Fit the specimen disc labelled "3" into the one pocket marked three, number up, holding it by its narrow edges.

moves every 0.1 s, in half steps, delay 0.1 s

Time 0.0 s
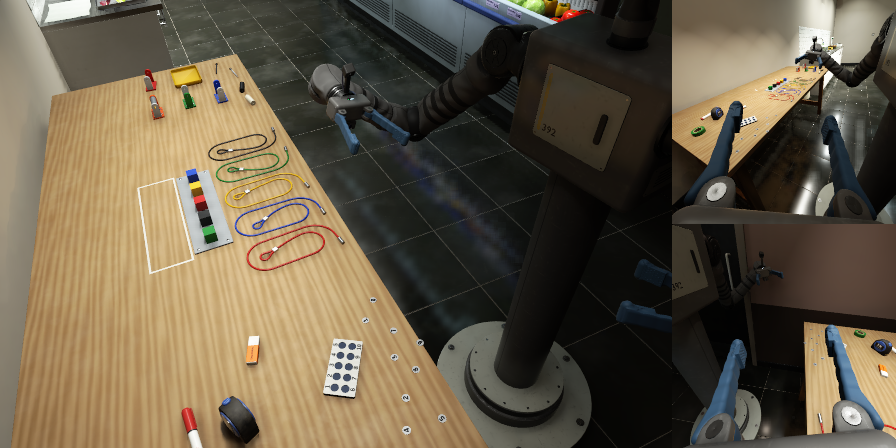C542 R517647467548516414417477450124e547686552 L599645359421510561561526575124e689694369

hold
R501502491503502499500
R499504478506504501500
R499508455513506501500
R498514431521510501496
R499522406529514502500e461494460
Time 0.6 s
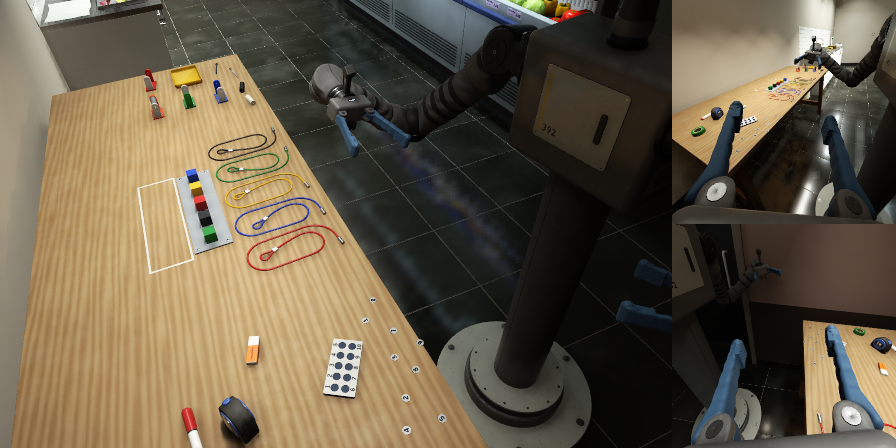C542 R517648463546520414416479450120e544686550 L599645359421510561561526575124e689694369

R497530386536518503487e452490448
R497538374539520505500e445486436
R496544369542522504482e440480429
R496548369542522504500e439476423
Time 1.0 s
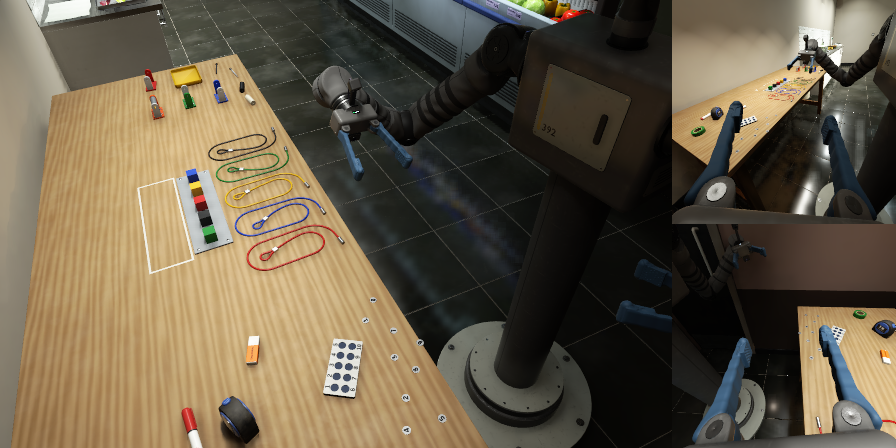C542 R517653444538538416412487455102e536684540 L599645359421510561561526575124e689694369

R496552369542522504476e440472414
R496558371542522504500e443468409
R497562374542522504473e446466400
R496568376544522505500e451462393
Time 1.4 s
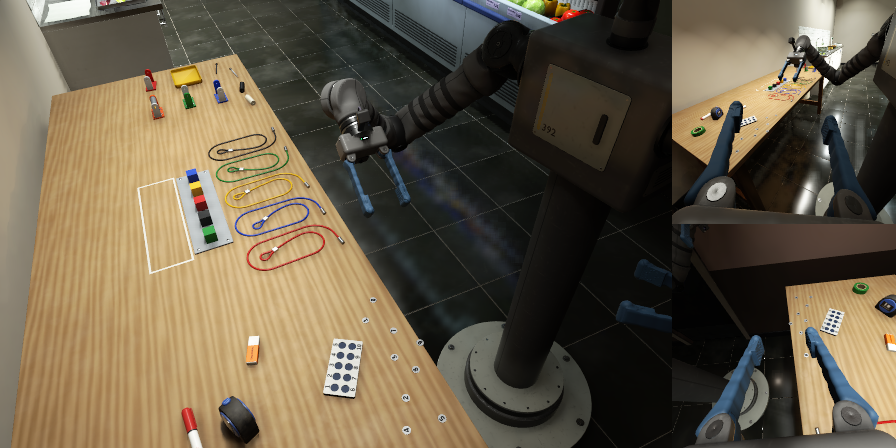C542 R516662422528558424407495463062e526678525 L599645359421510561561526575124e689694369

R497570379544522505478e453456389
R497574381545524506500e451438393
R498578384546524505493e447418395
R496582387548526506500e447402391
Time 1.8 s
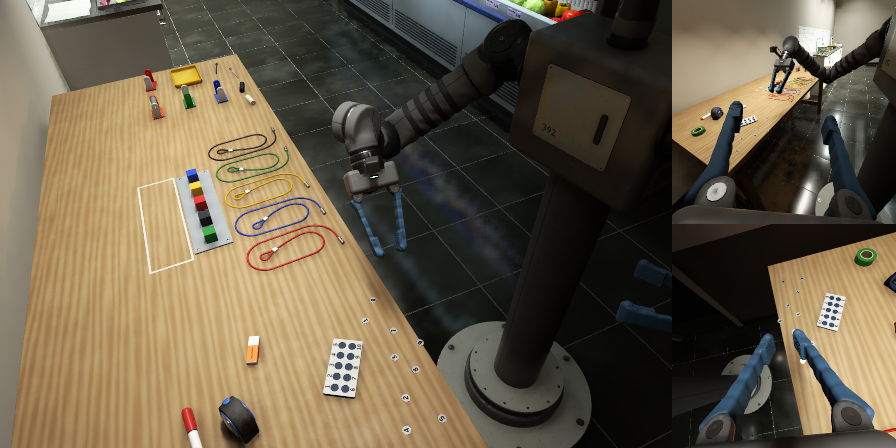C542 R516673402518577438404501474024e518669507 L599645359421510561561526575124e689694369

R495588392551526505500e457392378
R495592396554526507500e475386361
R496598402557528507500e496384341
R495594415557528507500e521398335
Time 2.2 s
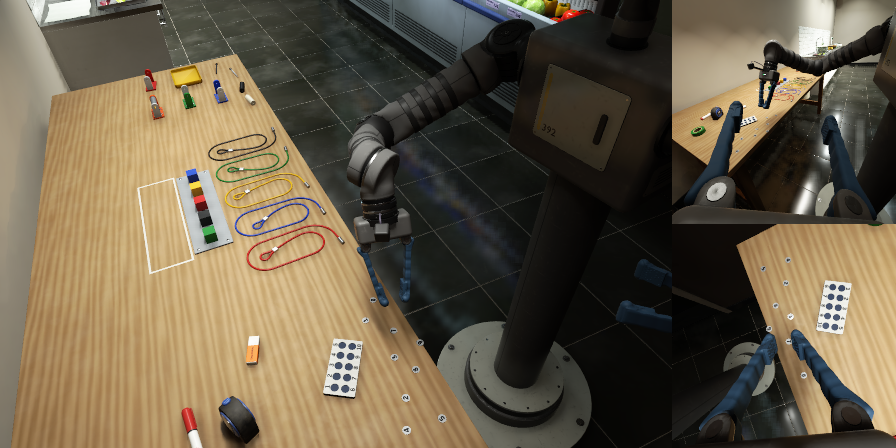C542 R516688384509592462401505488023e513651485 L599645359421510561561526575124e689694369

R494584433554528507500
R495566455545524506500
R496550472536520506500e553456394
R498534485525514506500e540466426
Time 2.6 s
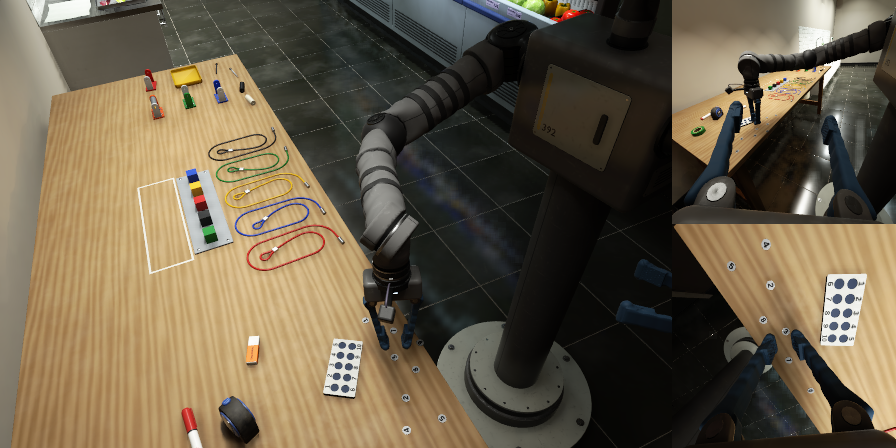C542 R516701373502599490400503504023e521640461 L599645359421510561561526575124e689694369

R498522492517508503500
R500512496
R499506497504502500500
R501504498502502501500
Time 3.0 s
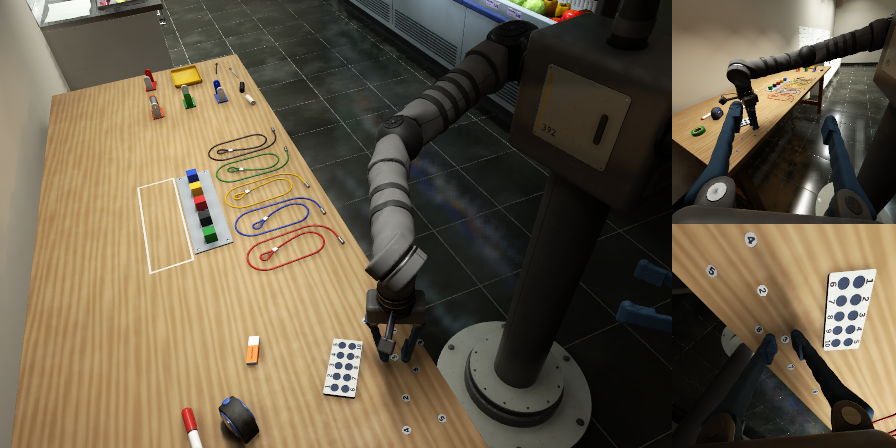C542 R515705372501600499400501508023e525637455 L599645359421510561561526575124e689694369

hold
hold
hold
hold
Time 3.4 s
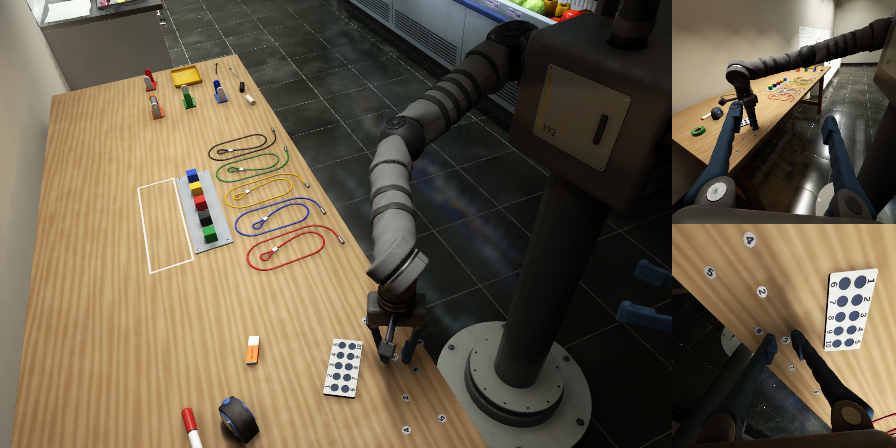C542 R516705371500600500400500509023e525637454 L599645359421510561561526575124e689694369

R500500500500500500490
R499504502500502500500
R499508502500506500500
R497512501500508500500
R497514501500508500500
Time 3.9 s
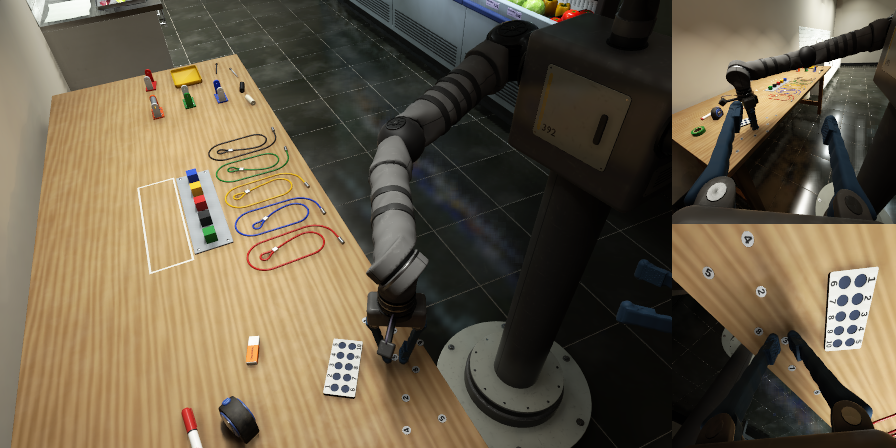C542 R515706372500600500401500512013e525638454 L599645359421510561561526575124e689694369

R498514499499506502500
R500512500
R500510500
hold
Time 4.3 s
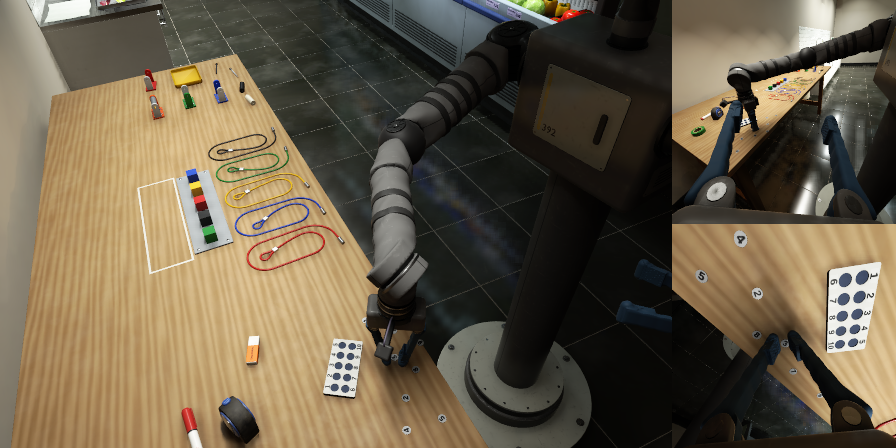C542 R515709372500600500401500514013e526639455 L599645359421510561561526575124e689694369

R500506500
R500506500
R500506500
R500506500
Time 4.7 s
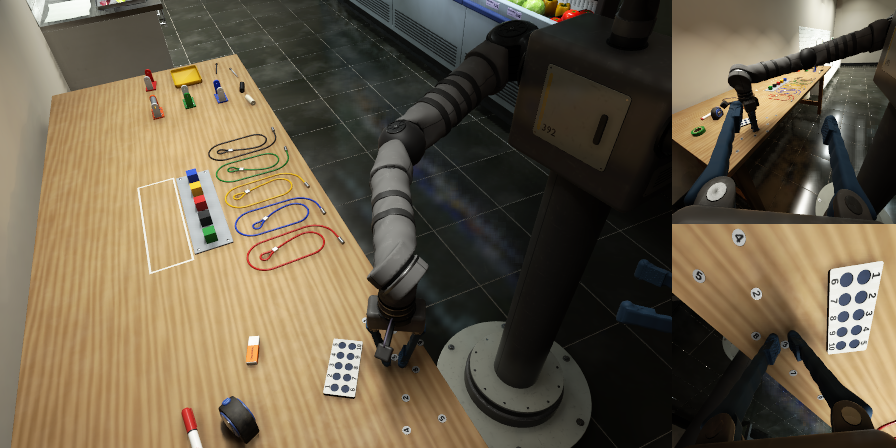C542 R515709372500600500401500514013e526639455 L599645359421510561561526575124e689694369

R500506500
R500500500
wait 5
R500500500500500500495
hold
R500502500
hold
hold
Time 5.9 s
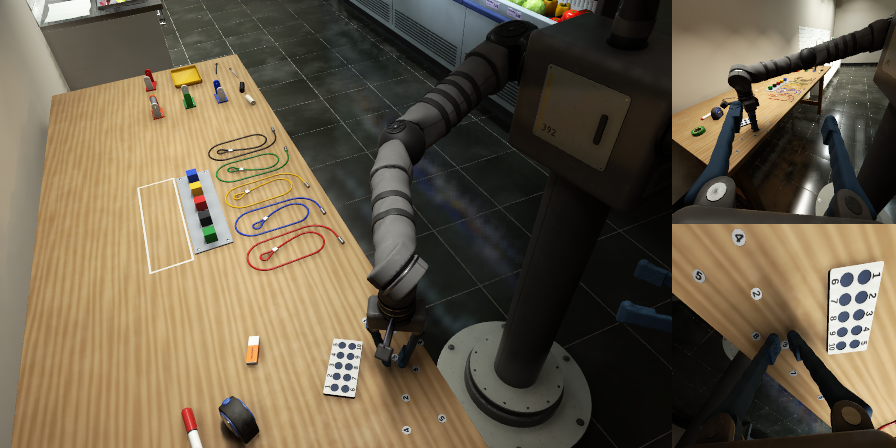C542 R515709372500600500401500514006e526639455 L599645359421510561561526575124e689694369

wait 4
R500502500
hold
R500500500
R500496500
R500490500
R500484500
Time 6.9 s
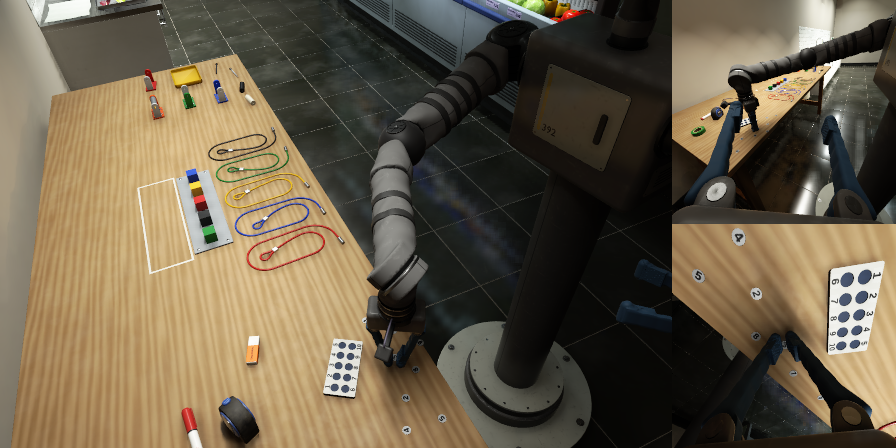C542 R515709372500600500401500514006e526639455 L599645359421510561561526575124e689694369

R500482500
R500482500
R500486500
hold
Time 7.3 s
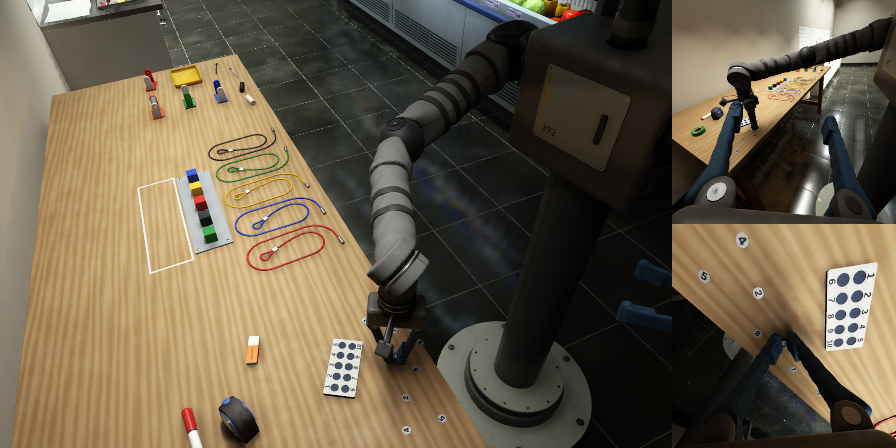C542 R515706372499600499401500514006e525637455 L599645359421510561561526575124e689694369

hold
hold
R489494498498502499500
R479486496496504500500
R456480495489506503500
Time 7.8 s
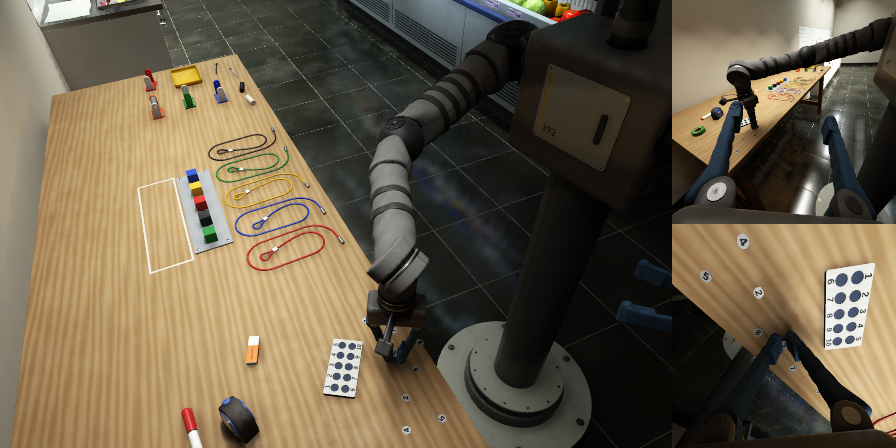C542 R515705371500600499401500515006e525637455 L599645359421510561561526575124e689694369

R437480492484510504500
R413486489478512505500
R399492485475514506500
R401502486475514506500
